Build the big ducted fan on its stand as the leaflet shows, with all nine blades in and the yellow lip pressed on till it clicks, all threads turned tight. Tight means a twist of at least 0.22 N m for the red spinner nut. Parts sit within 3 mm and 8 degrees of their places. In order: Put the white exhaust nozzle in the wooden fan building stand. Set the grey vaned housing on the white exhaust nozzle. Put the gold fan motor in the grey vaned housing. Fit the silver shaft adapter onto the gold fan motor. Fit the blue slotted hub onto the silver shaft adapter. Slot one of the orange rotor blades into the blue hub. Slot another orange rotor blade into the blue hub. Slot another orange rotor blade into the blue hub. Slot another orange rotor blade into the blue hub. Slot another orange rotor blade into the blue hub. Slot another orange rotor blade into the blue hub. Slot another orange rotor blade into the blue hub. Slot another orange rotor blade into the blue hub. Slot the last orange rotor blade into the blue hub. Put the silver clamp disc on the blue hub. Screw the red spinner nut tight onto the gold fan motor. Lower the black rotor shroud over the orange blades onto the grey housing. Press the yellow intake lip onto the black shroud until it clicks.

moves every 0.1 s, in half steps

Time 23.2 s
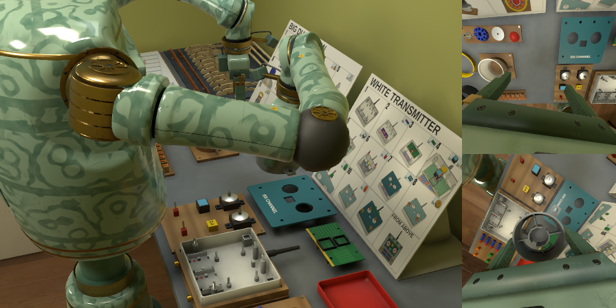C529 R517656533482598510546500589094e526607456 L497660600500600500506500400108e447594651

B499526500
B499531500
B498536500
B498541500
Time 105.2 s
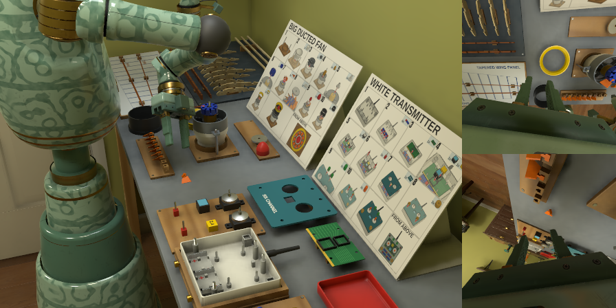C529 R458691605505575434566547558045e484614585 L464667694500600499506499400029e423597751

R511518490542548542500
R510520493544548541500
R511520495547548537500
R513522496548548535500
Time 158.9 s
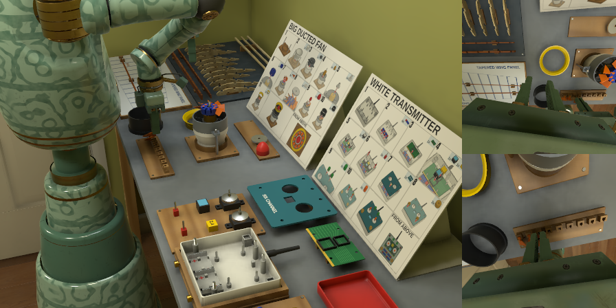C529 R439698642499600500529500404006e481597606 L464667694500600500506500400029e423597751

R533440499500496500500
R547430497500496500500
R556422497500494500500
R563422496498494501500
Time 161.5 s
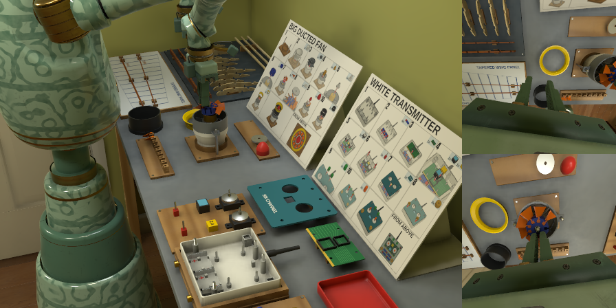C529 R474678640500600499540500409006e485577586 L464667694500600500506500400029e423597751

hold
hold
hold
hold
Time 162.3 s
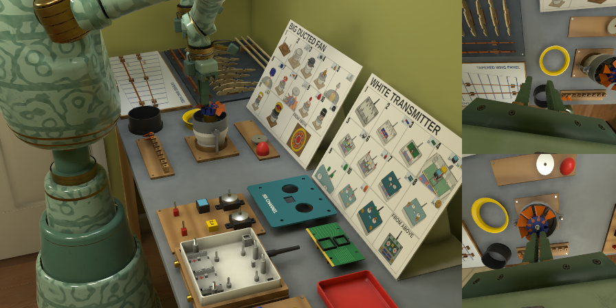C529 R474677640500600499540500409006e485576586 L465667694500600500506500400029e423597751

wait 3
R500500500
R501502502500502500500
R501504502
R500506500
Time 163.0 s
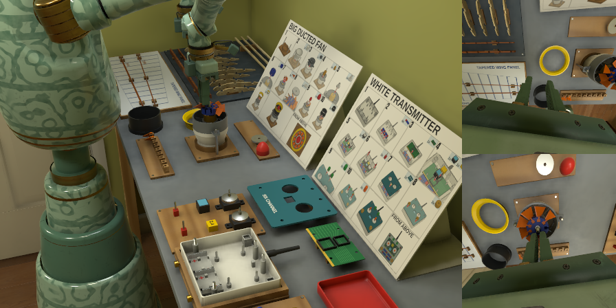C529 R474678641500600499540500408006e485576586 L465667694500600500506500400029e423597751

R499506498
R499506498
R500508500
R500498500
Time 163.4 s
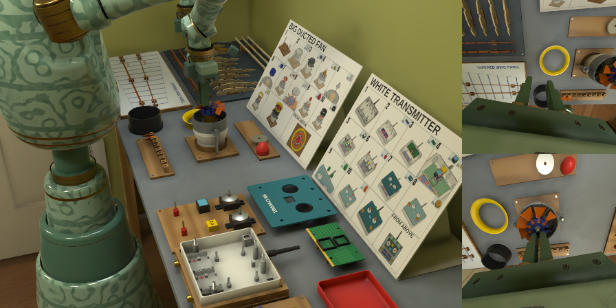C529 R474679641499600499540500408006e485577586 L464667694500600500506500400029e423597751

hold
hold
hold
hold
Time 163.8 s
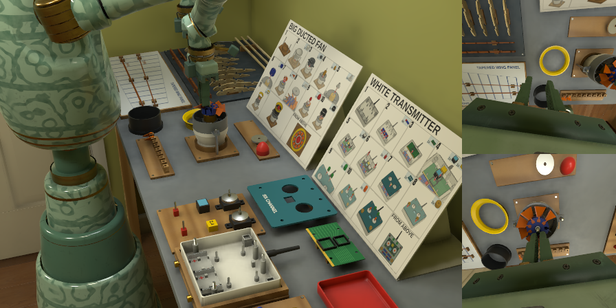C529 R474679641500600499540500408006e485577586 L465667694500600500506500400029e423597751

R500500500
hold
hold
R499496498
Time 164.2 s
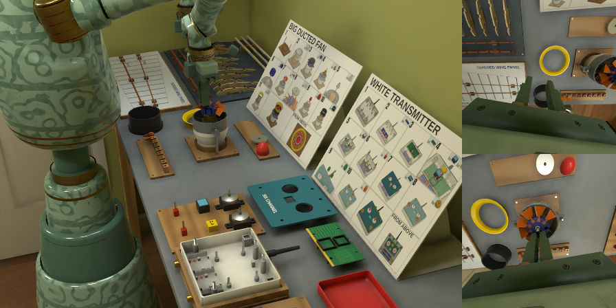C529 R474679641500600499540500408006e485577586 L465667694500600500506500400029e423597751

R499492498
hold
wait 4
R500500500
hold
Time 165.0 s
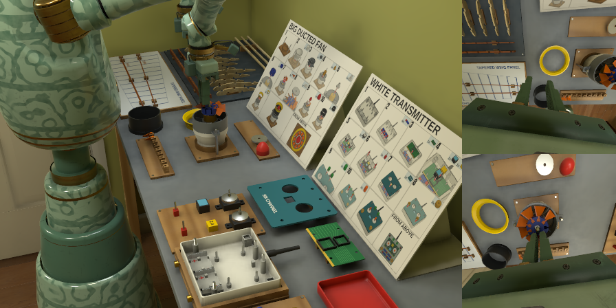C529 R474678640500600499540500408006e485576586 L465667694500600500506500400029e423597751

R500502500500502500500
R500506500
R500506500
R500506500
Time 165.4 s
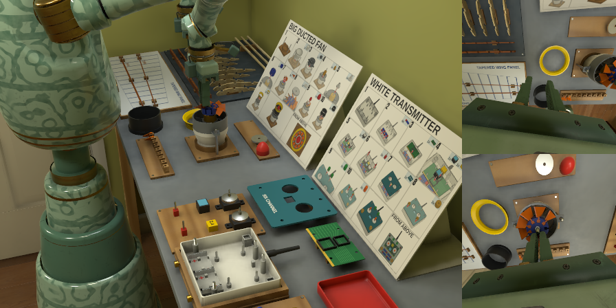C529 R474679641499600499539500408006e485577586 L464667694500600500506500400029e423597751

R500508500
R500500500
R502498499
hold
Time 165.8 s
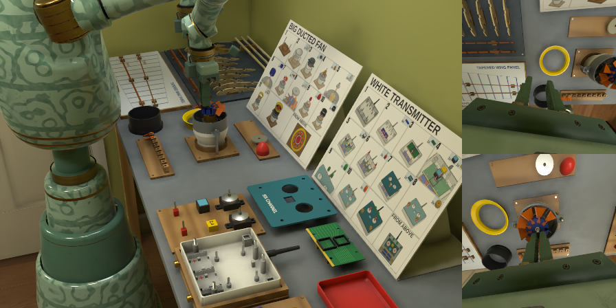C529 R475679641499600499539500408006e485577586 L465667694500600500506500400029e423597751

hold
hold
hold
R500494500
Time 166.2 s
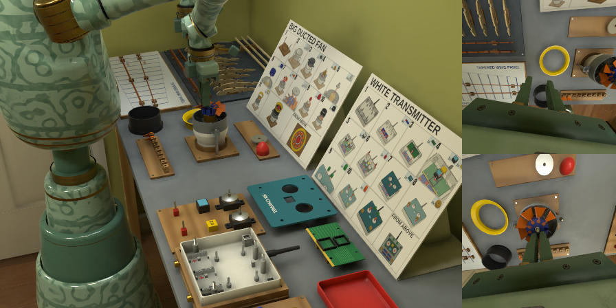C529 R475679641500600499539500408006e485577586 L465667694500600500506500400029e423597751

R500492500
hold
R497496499
hold
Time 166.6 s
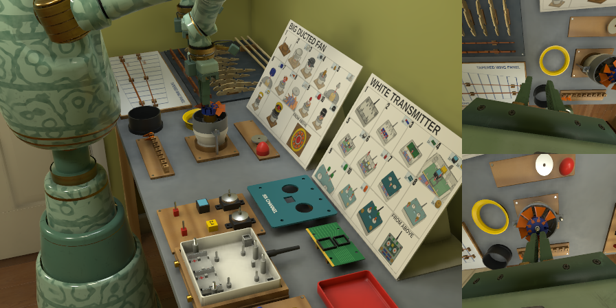C529 R475678641500600499539500408006e485576586 L465667694500600500506500400029e423597751

R500498500
hold
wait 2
R498500501500502500500
R499504498500504500500
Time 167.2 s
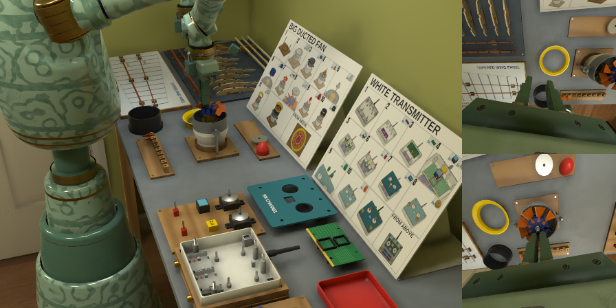C529 R475678641499600499538500407006e485576586 L465667694500600500506500400029e423597751

R499506498500504500500
R500506500
R500506500
R500506500
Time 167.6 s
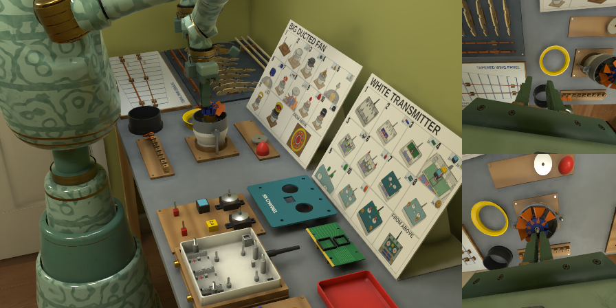C529 R475679641499600499537500407006e485577586 L465667694500600500506500400029e423597751

R497508499
R497508499
R498506501500514500500
R499502503500540500500
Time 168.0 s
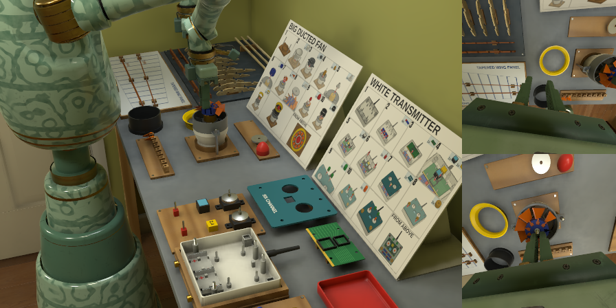C529 R474681641499600499529499404006e485579586 L465667694500600500506500400029e423597751

R498500505500556500500
R498500505500562500500
R498500505500562500500
R498500505499564498500
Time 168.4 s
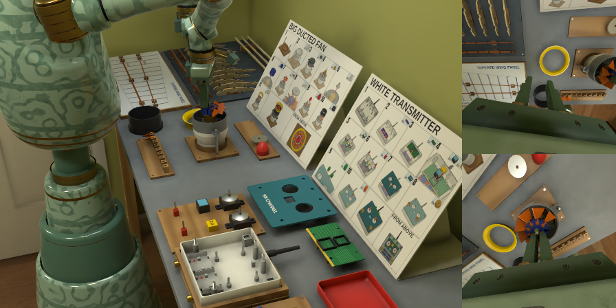C529 R474681642499600499484499401006e486581586 L465667694500600500506500400029e423597751

R498500505499548498500
R499500503502524499500
hold
hold
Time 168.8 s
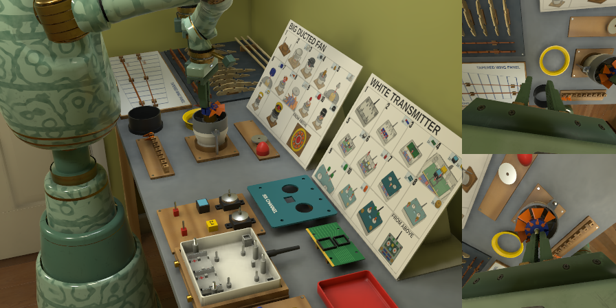C529 R474681642499600500468500405006e486582585 L465667694500600500506500400029e423597751

hold
R498500501498500501510
R500500500498500501505
hold
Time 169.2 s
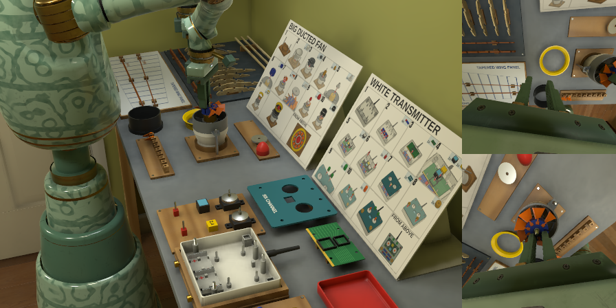C529 R474681643499600499468499405011e486582586 L464667694500600500506500400029e423597751

R499500498
R497488499
R497464499
R492456502502496499500
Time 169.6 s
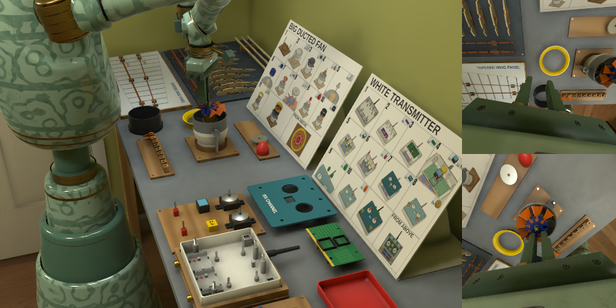C529 R474676642499600499468499405011e486580585 L465667694500600500506500400029e423597751

R481466502500490500500
R463486507500482500500
R443506510500472500500
R427526511500466500500
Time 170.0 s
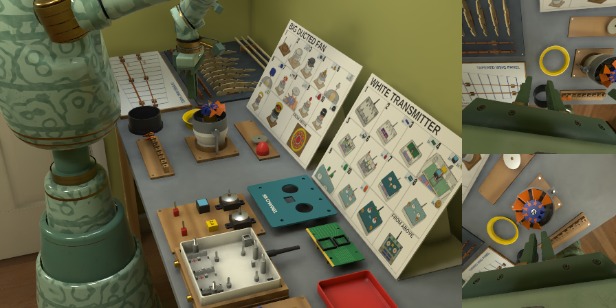C529 R465675644499600500484499401011e485577587 L465667694500600500506500400029e423597751

R423546511500464500500
R423564511500464500500
R425574510500464500500
R429578510500466500500
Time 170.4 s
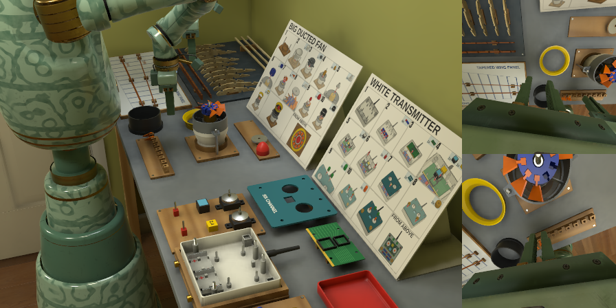C529 R448689646500600499510499401011e483585600 L465667694500600500506500400029e423597751

R429578510501466502500
R439566507501472502500
R456548506500480500500e487554524
R475528503500488500500e495542504
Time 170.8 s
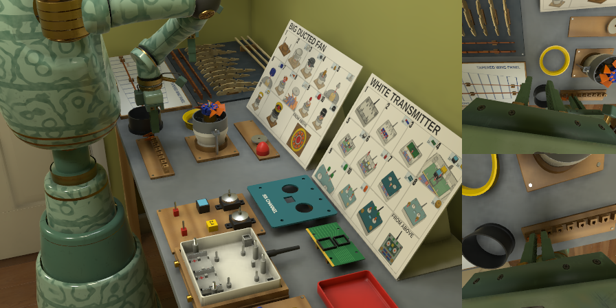C529 R437702648499600499529499404011e479598611 L464667694500600500506500400029e423597751

R489510501e498518501
hold
hold
hold
hold
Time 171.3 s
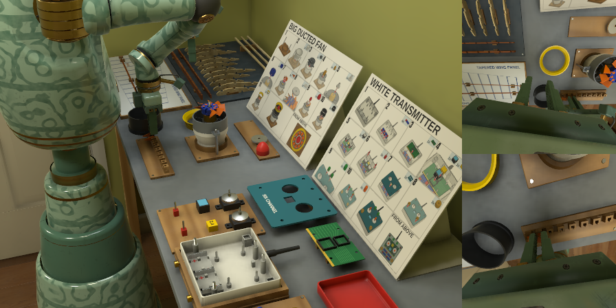C529 R436702648499600499529499404011e478600611 L464667694500600500506500400029e423597751

R500508500
R500518500
R499518498
R499512498e502522490
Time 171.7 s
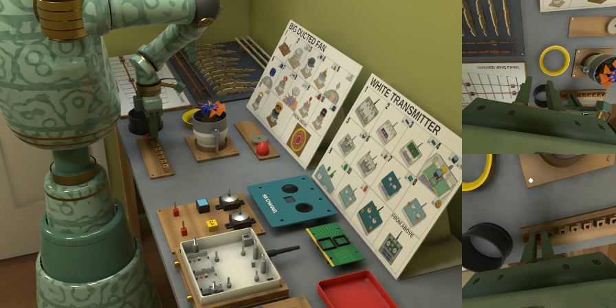C529 R436705648499600499529499404011e478602611 L464667694500600500506500400029e423597751

Re502516490
hold
R500500500
hold
R500500500500500500496
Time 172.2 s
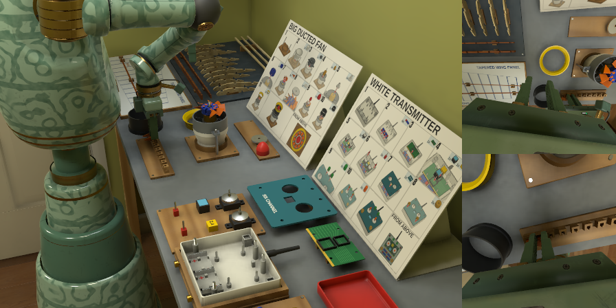C529 R436706648499600499529499404011e478604610 L464667694500600500506500400029e423597751

hold
hold
hold
R499498498500500500497
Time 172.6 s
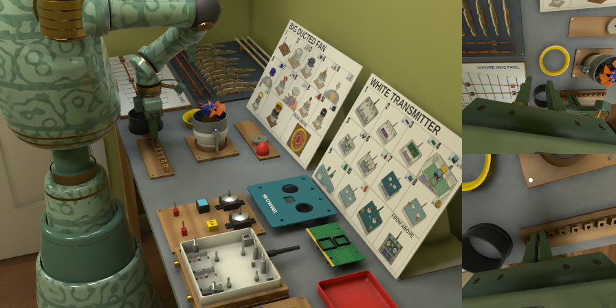C529 R437706648499600499529499404006e478604610 L464667694500600500506500400029e423597751

R500488500
R500474500
R502466499502500499507
R508460498
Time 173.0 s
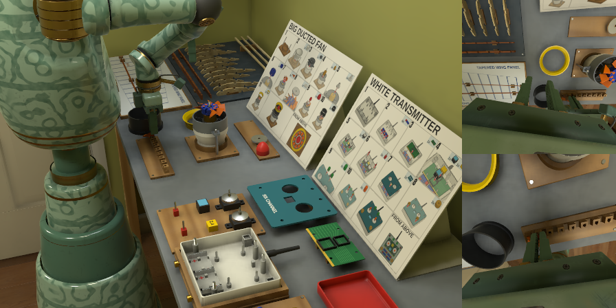C529 R437701648499600500529500404005e479601609 L465667694500600500506500400029e423597751

R522450496500498500500
R537440493498496501500
R553430490498494501500
R562426486500494500500
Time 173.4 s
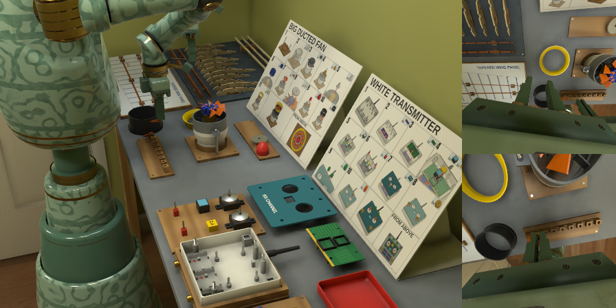C529 R444689646499600499532500405005e482589603 L465667694500600499506499400029e423597751

R568424485500494500500
R573428485500492500500
R574448487498492501500
R575472486498492501500
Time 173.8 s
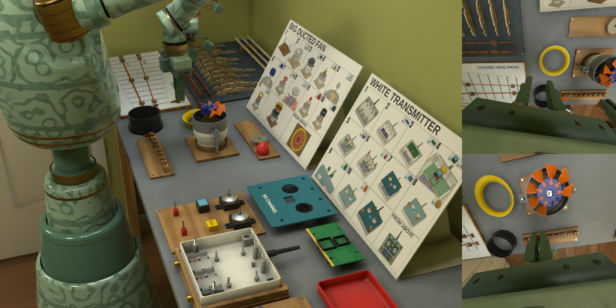C529 R460675643499600500537500407005e484576590 L464667694500600500506500400029e423597751

R574492484500494500500
R568504485499494498500
R546514489499496498500
R524520495
